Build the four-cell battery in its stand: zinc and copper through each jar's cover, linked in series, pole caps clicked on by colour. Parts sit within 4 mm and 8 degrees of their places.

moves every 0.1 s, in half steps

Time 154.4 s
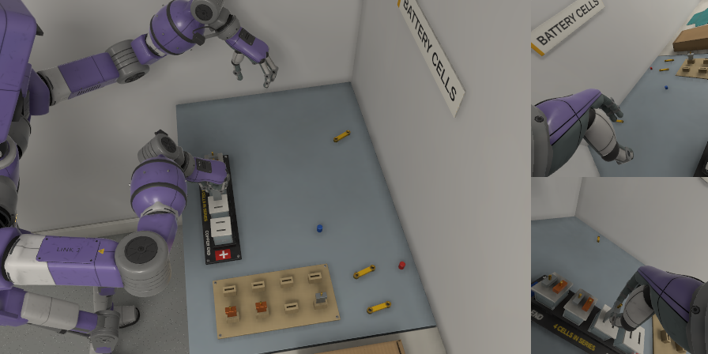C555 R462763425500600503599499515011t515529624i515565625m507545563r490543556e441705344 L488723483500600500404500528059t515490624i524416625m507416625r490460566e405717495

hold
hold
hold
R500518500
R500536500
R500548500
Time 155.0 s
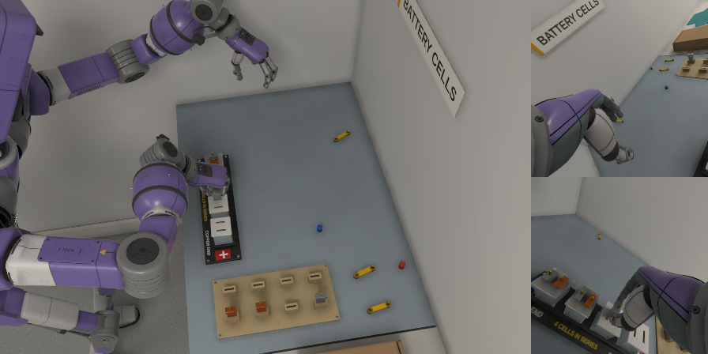C555 R462768425500600503599500515011t515529624i515565625m507545563r490543556e441707344 L488723483500600500404500528059t515490624i524416625m507416625r490460566e405717495

R500544500
R500534500
R500522500t500509498i501492498
R500510500t500503499i500497499
Rt500499500i500501500
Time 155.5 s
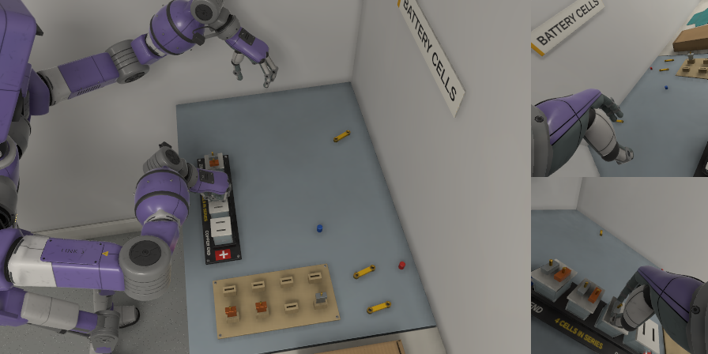C555 R462774425500600503599499515012t515529624i515566625m507545563r490543556e440711345 L488723483500600500404500528059t515490624i524416625m507416625r490460566e405717495

Rt500498500i500501500
Rt500498500i500502500
Rt500497500i500502500
Rt500497500i500502500
Rt500497500i500502500
R500498500t500497500
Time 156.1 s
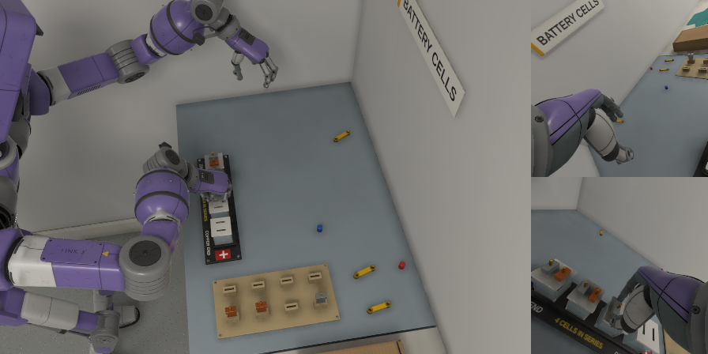C555 R462775425500600503599499515016t515526624i515568625m507545563r490543556e440711345 L488723483500600500404500528059t515490624i524416625m507416625r490460566e405717495

R500484500i500502500
R501468498m500500501
R502466492i500500501m500499505r500498504
R503476481m500499506r500497506
R507488456m500500506r500497507
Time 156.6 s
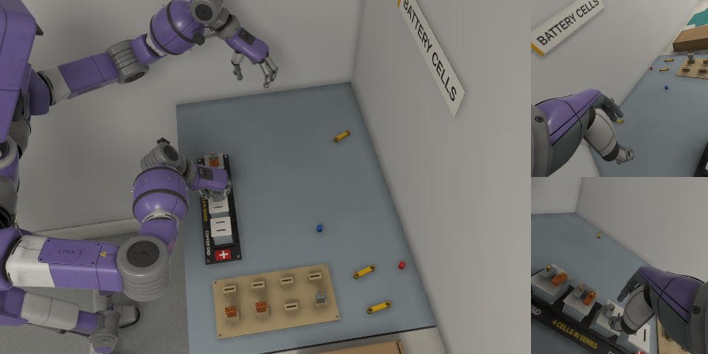C555 R462769424500600503599499515019t515524624i515570626m507544566r490542558e441708343 L488723483500600500404500528059t515490624i524416625m507416625r490460566e405717495

R510496431m499500506r500499506
R515500409498500499500i500500499m499500505
R516500394t500498500i500502499m500499503
R517500387497500501500t500497501i500503500m500500502r500500501
R517500383i500503500
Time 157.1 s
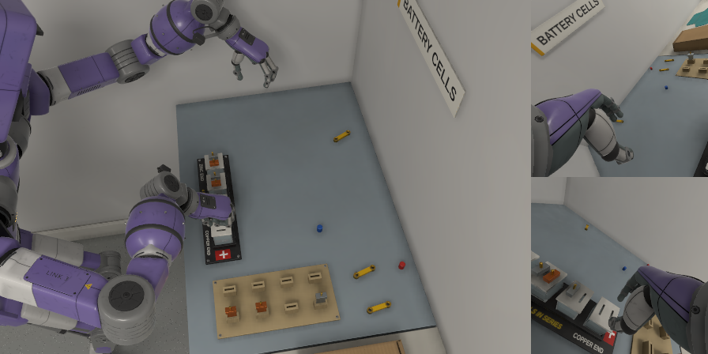C555 R466768400501600502599499515020t515522624i515572625m506543573r490540565e436706320 L488723483500600500404500528059t515490624i524416625m507416625r490460566e405717495

R517500387t500498500
R517500387
R517500387497500501500
R517500387e437482421
R517500387e433484428
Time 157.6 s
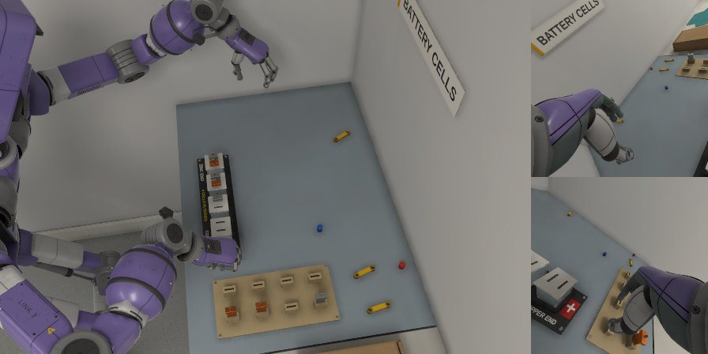C555 R470768371500600501599500516023t515520624i515573625m506544574r490540566e422703296 L488723483500600500404500528059t515490624i524416625m507416625r490460566e405717495

R515500391498500499500e431490433
R513502408e442496450
R510502431e458496468
R507510459e479498485
R503516481
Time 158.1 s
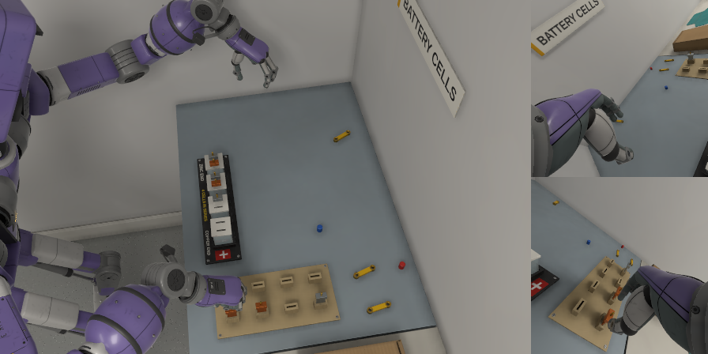C555 R473769350500600500599500516023t515520624i515573625m506544574r490540566e409701284 L488723483500600500404500528059t515490624i524416625m507416625r490460566e405717495

R501514494
hold
hold
hold
R502520501498502499500
